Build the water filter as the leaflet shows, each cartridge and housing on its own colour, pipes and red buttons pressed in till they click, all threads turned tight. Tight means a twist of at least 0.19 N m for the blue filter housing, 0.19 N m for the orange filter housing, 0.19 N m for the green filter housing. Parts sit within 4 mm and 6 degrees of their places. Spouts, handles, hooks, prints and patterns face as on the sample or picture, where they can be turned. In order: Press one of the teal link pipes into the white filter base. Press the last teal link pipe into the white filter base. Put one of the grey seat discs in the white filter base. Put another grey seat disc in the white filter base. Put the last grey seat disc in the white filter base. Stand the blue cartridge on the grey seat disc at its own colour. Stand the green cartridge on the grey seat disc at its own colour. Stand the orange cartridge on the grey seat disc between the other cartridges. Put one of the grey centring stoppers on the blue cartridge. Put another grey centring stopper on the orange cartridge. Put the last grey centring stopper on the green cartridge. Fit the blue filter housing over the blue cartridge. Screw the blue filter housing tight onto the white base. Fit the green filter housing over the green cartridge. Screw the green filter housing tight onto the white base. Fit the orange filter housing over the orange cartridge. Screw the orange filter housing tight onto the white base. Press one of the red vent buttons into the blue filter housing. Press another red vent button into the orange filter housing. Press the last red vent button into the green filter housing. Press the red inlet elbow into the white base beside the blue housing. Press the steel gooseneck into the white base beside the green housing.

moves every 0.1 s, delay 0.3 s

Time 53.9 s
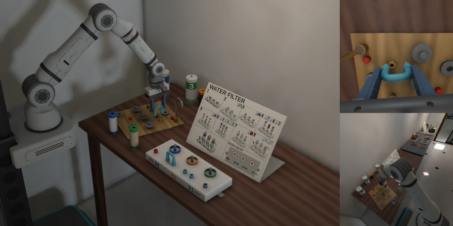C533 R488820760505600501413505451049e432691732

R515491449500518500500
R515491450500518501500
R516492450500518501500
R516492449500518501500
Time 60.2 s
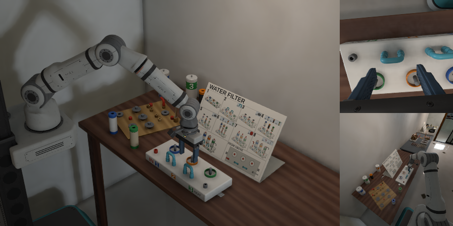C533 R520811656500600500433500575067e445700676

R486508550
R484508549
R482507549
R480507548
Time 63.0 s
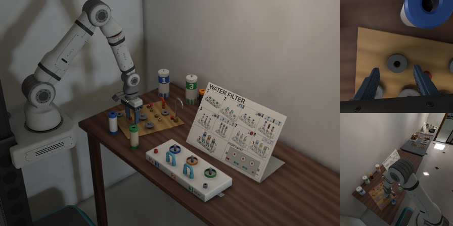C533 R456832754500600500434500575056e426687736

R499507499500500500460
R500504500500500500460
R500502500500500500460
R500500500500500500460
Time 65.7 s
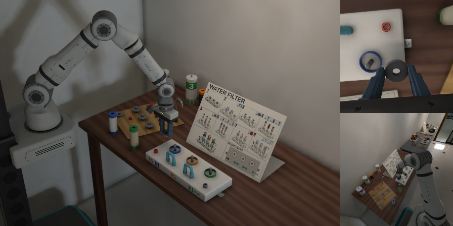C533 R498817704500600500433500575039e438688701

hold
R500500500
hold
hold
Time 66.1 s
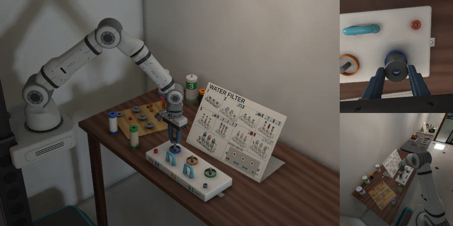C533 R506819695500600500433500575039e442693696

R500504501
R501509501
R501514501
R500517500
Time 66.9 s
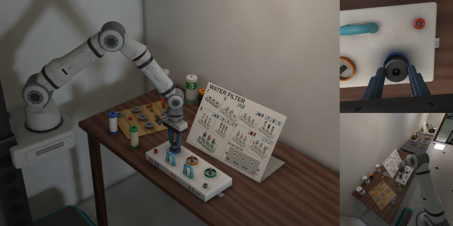C533 R507826695500600500433500575039e445696696

hold
hold
hold
hold
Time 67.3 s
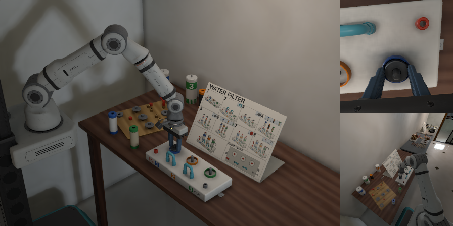C533 R507830695500600500433500575039e447700696

hold
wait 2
R500490500
R499479501
R496470504
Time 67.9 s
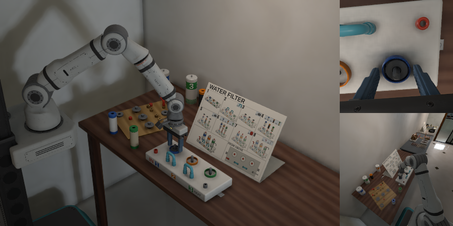C533 R507830695500600500433500575057e447700696

R492468509500498500500
R484477520500497500500
R477488531500496500500
R473497540500495500500
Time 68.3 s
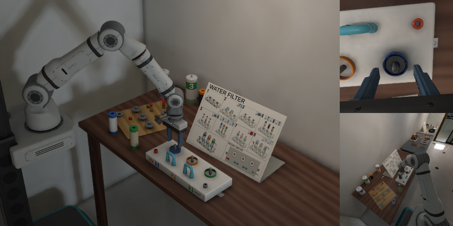C533 R506822696500600500434500575057e443694697

R473501544500494500500
R475502547501493500500
R478503549501493500500
R483503551500493500500
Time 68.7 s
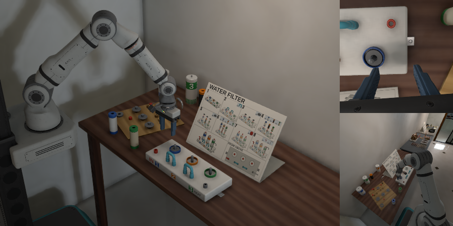C533 R497816708501600500429501571057e436687704

R487503552500494501500
R492503553500494501500
R496503553501493500500
R500504553501493500500
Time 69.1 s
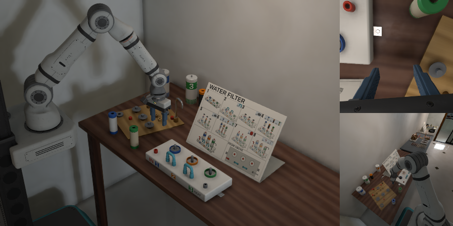C533 R488817730501600500422501563057e432685715

R505506552501493500500
R509511551500494500500
R512517549500495500500
R514522545501495500500
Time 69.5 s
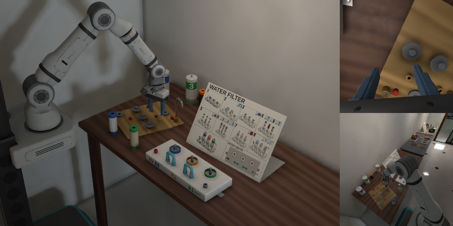C533 R486818753500600500416500555057e431688728

R515523540501495500500
R513519531501496500500
R509514521
R505507510500499499500
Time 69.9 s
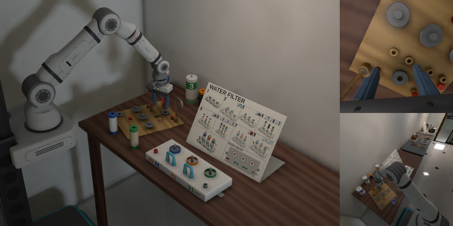C533 R491825775500600500412500547057e435700741

hold
hold
hold
hold
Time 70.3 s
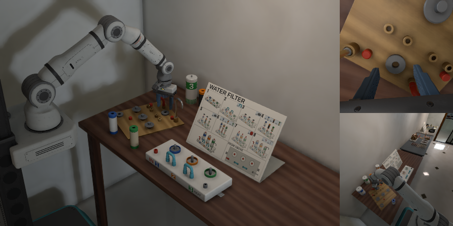C533 R495832784500600500410500544057e438709747

hold
R501508499
R501517499
R501518499
R501513500501500500460
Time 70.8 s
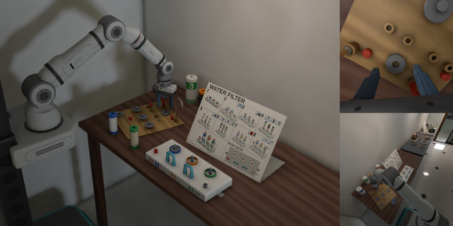C533 R495832785500600500410500544057e438709747

R500507500501500500460
R500504500500500500460
R500501500500500500460
R499501500500500500460
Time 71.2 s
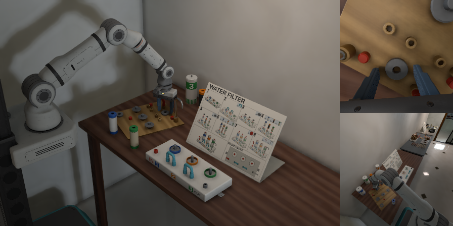C533 R495838784500600500410500544055e440714748

hold
hold
hold
hold
R499491497
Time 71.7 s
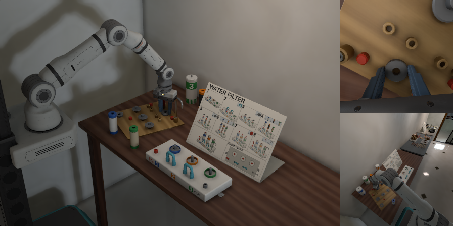C533 R495839784500600500410500544039e440715748

R498479493
R497466484
R495461474
R494464464
R494471456
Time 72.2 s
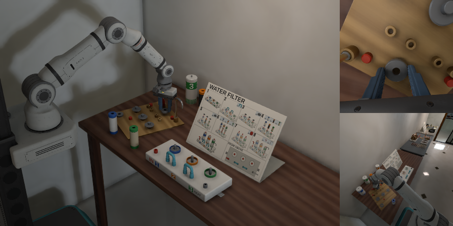C533 R495833782500600501410500544039e439711747

R495482450
R497491447
R500496446
R503497445
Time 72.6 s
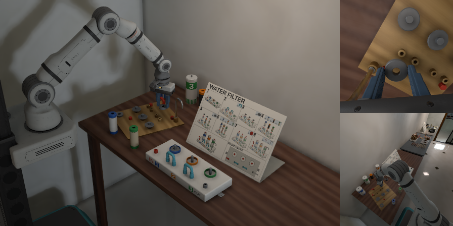C533 R493819765501600501410500544039e434696736

R505498445
R508498446
R512498447
R515498447
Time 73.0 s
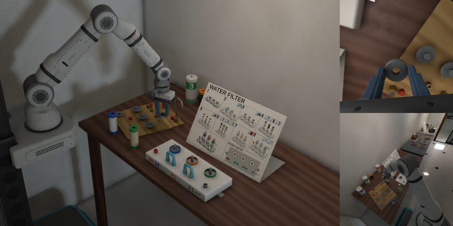C533 R493817741500600501410500544039e434689723

R517498448500500501500
R520498449
R523499450
R526499451
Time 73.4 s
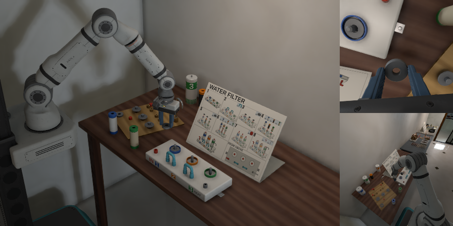C533 R498817718500600501410500544039e437688710

R528499453
R530500454
R532502457
R531505461
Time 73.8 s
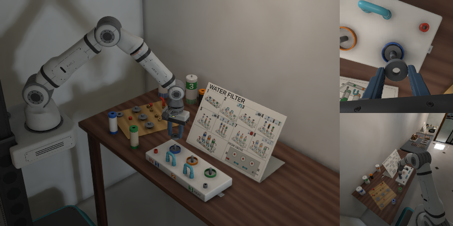C533 R509816696499600501410499544039e441692698

R525507470
R518507480
R509504491
R502501497
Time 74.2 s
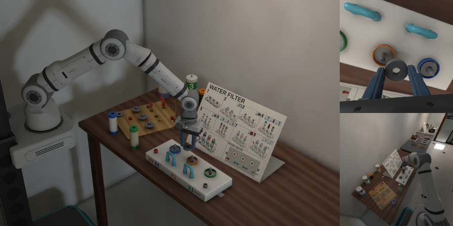C533 R522817678499600501410499543039e448701688

hold
R500499500
R500500500
R500504500
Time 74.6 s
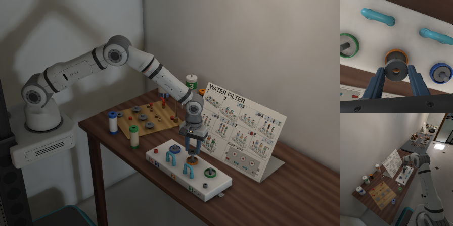C533 R525819674500600500410499543039e451706685

R500508500
R500513500
R499517501
R500518500
R500516500
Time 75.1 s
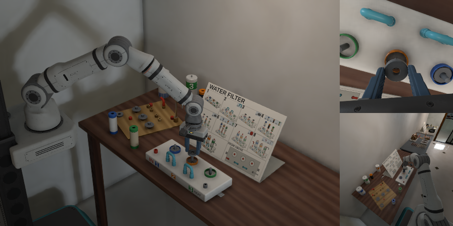C533 R525821674500600500410499543039e451707685

R500511500
R500505500500500500518
R500502500
hold
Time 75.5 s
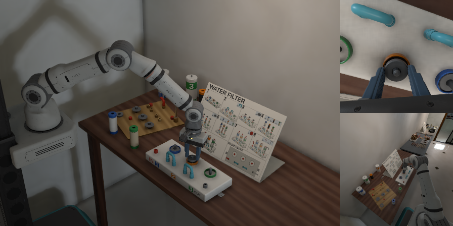C533 R525828674499600500410499543039e453711685

hold
hold
hold
R500489500
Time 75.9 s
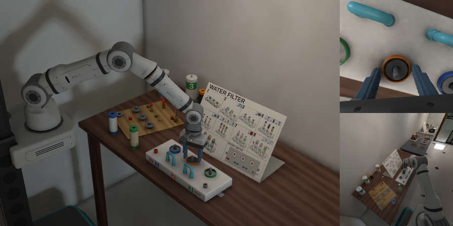C533 R525830674499600500410499543057e454712685

R499478501
R496470504
R491469509500501500500
R483478520500502500500
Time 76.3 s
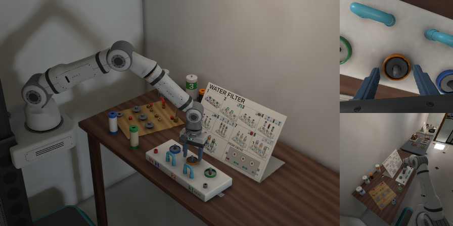C533 R525827674499600500410499543057e453711685

R474490531500503500500
R469499538500504500500
R466503541500505500500
R464504542500505500500
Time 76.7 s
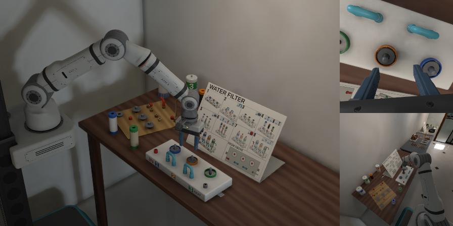C533 R520816681500600500411500545057e448701688

R464504542500504500500
R464505542500504501500
R464505542500504501500
R465505542500505500500
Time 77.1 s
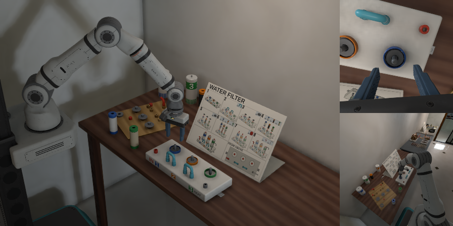C533 R505817699500600500414500552057e441692697

R465504542500505500500
R464504542501504500500
R464505542501504500500
R465505542500505500500
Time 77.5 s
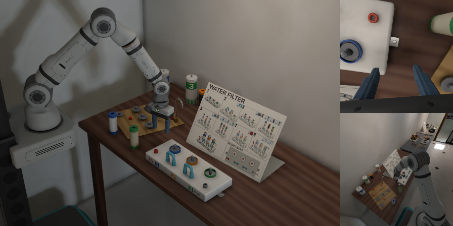C533 R489820717500600500418500558057e436686708

R465505542500505501500
R465504542500504501500
R465504542500504500500
R465505542501504500500
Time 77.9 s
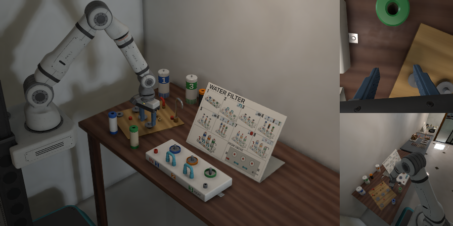C533 R474822736500600500422501563057e430683719

R464506541501505500500
R465506541500505500500
R465507542500504500500
R466510540501504500500
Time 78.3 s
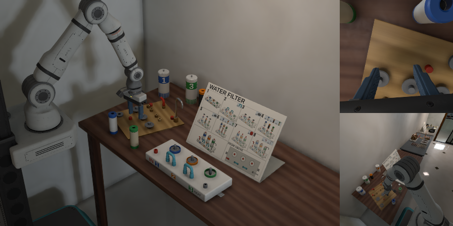C533 R459824755500600500427500568057e423682731

R469513537501504501500
R476513528500503501500
R484512519500502500500
R492507510
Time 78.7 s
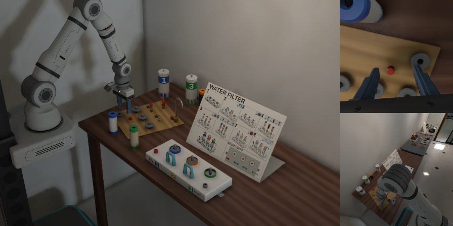C533 R443828773501600500431500573057e416684744

hold
hold
hold
hold
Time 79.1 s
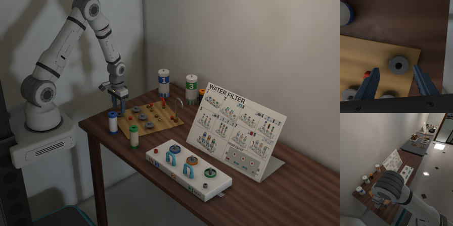C533 R437832780500600500433500574057e413688753

R499508502
R499515504
R499516504
R500513501500500500460
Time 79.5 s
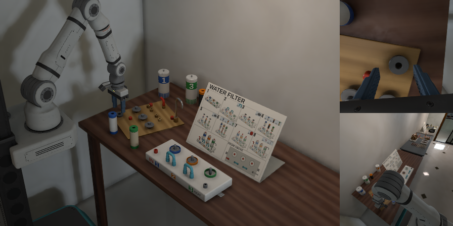C533 R438832780500600500433500575057e413688753

R500508499500500500460
R500504500500500500460
R500501500500500500460
R500501500500500500490
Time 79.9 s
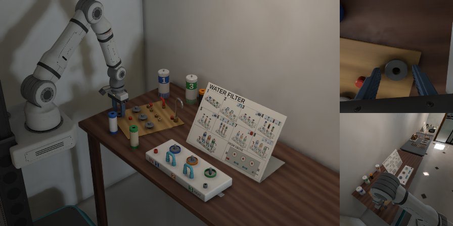C533 R437839781500600500433500574049e415693756

R500501500500500500490
R500501500500500500490
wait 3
R501491499
R502480497
R508474490
R515474482
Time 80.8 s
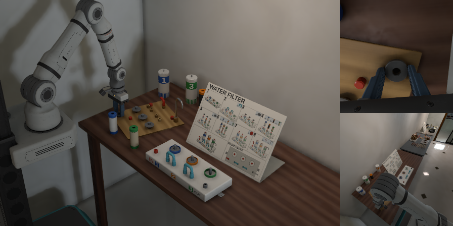C533 R437839781500600500433500574039e415694757

R524481471
R531489463
R534493459
R535494458500500500500
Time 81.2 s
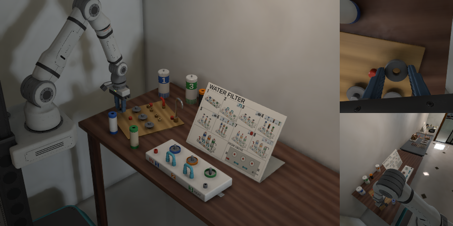C533 R441830777500600500433500574039e414686749

R535494458
R535494458
R535494459
R535494459
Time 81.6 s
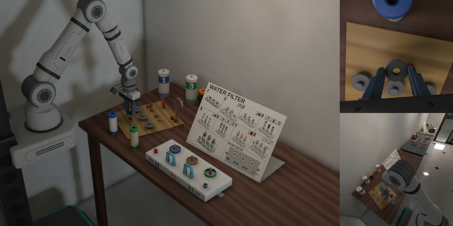C533 R455826760500600500433500574039e421684736

R535495458
R535495458
R535494459
R535494459
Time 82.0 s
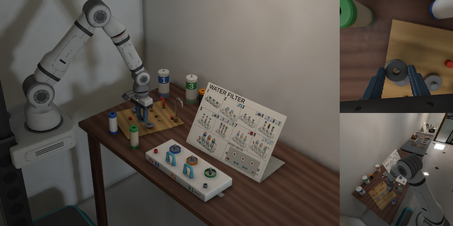C533 R470823741500600500433500574039e428683724

R535494458
R535494458500501500500
R535495459
R535495459
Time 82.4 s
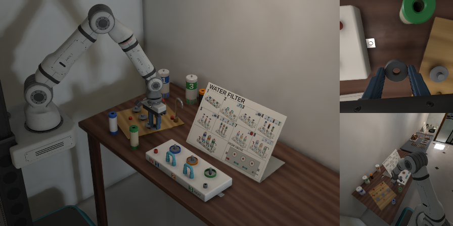C533 R486821723500600500433500574039e434685712

R535495458
R535496458
R535496458
R536496459
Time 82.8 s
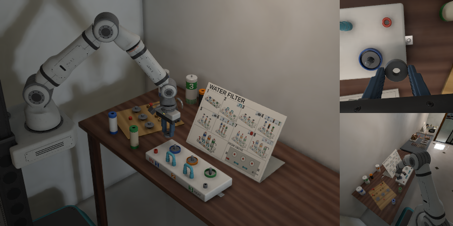C533 R501818704500600500434499575039e440690701

R536496459
R535497458
R535498458
R535499458
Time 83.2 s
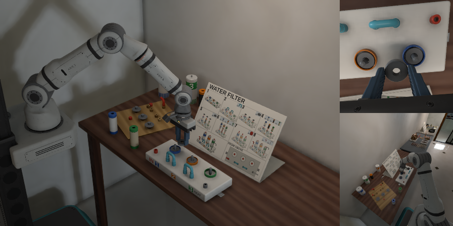C533 R516816686500600500434499575039e446698691

R534502459
R532506462
R526508471
R518508480
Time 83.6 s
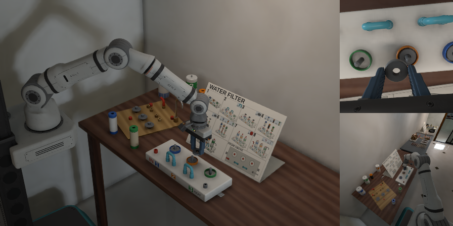C533 R532815667499600500433499575039e452710682

R509505490
hold
hold
hold
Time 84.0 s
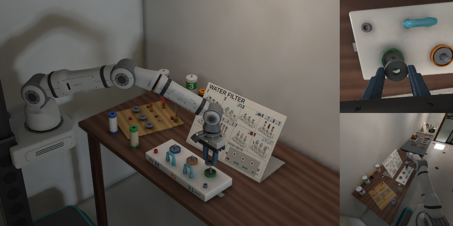C533 R543818654500600500433499575039e458727675

R499503501
R499507500
R499513500
R500518500
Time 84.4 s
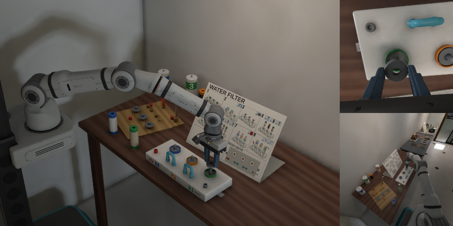C533 R543819653500600500434500575039e458729675

R500519500
R500516500
R499510500
R499506500500500500518
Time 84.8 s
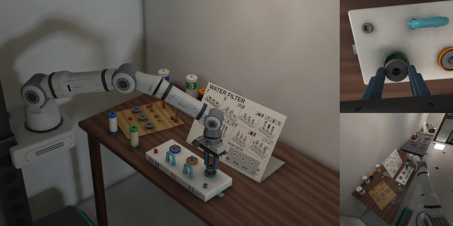C533 R543824653500600500434500575039e459731674

R500502500
hold
hold
hold
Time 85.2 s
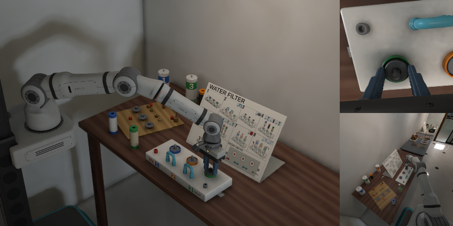C533 R543829653500600500434500575041e460734674

hold
R500490500
R499478501
R495468504
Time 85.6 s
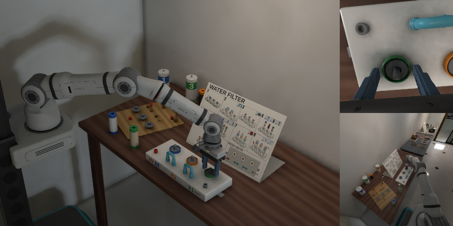C533 R543830653500600500434500575057e460735674

R489465508500500500503
R479470517
R468479527
R461485533
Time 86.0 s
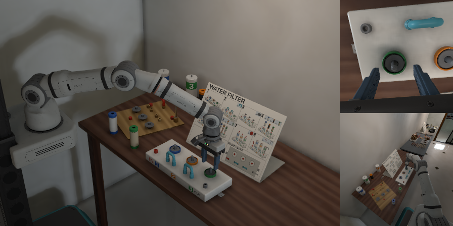C533 R541820655500600500434500575057e458728675

R459488534
R458489534
R458490534
R458490535
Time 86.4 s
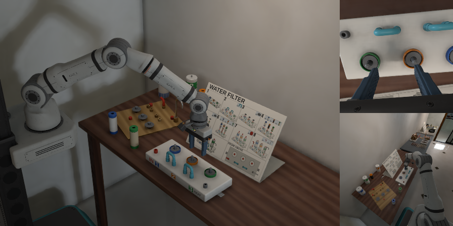C533 R528811666501600500434500575060e450707681

R458490534
R458489534
R459489534
R459489534
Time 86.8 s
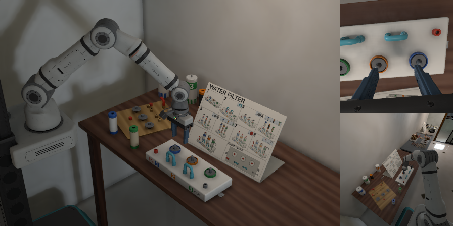C533 R509807682501600500434501575060e439690689

R459490535
R458490535
R458490534
R459491534
